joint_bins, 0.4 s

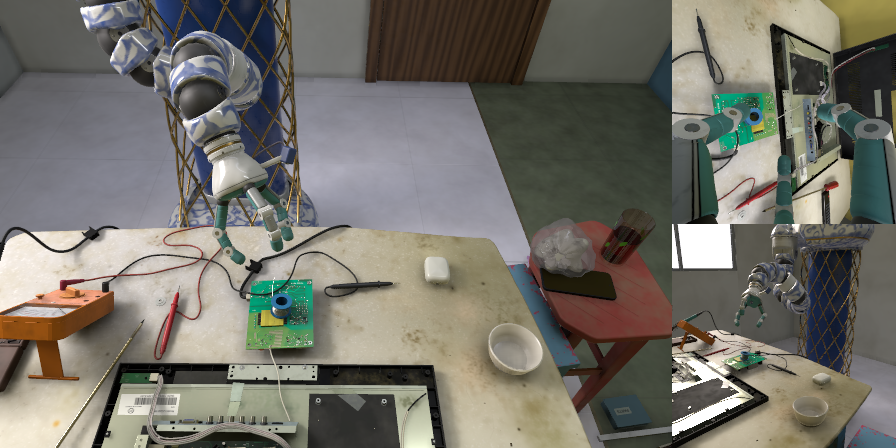R joints -27 12 -29 31 -52 -33 26, 726 222 180, 61 41 -68, 77 -53 37, 84, tips 0 -51 147, 43 25 147, -43 25 147. Torso joints 385. Camera 1216 318 749, -68 2 -73, 0 100 2

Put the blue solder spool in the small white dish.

128 128 128 128 128 128 128 152 128 128 128 128 128 128 128 128 128 100
